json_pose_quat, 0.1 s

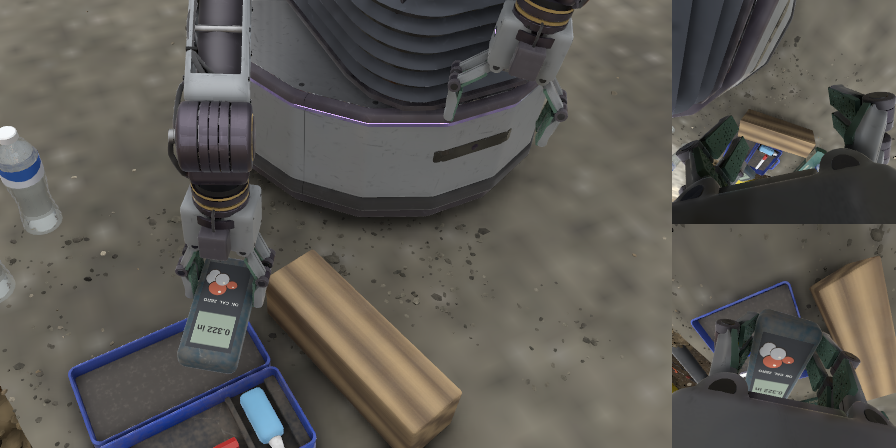R 369 -422 161, 4 -4 -100, 54 84 -1, 72. L 368 -49 302, -1 -14 -99, 62 77 -12, 107. Camera 875 -546 853, -58 32 -75, 43 90 4
{"right": {"position": [0.369, -0.422, 0.161], "rotation": [0.025, 0.282, 0.959, -0.015], "gripper": 0.072}, "left": {"position": [0.368, -0.049, 0.302], "rotation": [0.020, 0.330, 0.941, -0.069], "gripper": 0.107}}

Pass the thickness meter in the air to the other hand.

{"right": {"position": [0.370, -0.412, 0.172], "rotation": [0.016, 0.158, 0.987, -0.006], "gripper": 0.062}, "left": {"position": [0.374, -0.047, 0.296], "rotation": [0.030, 0.397, 0.914, -0.081], "gripper": 0.106}}
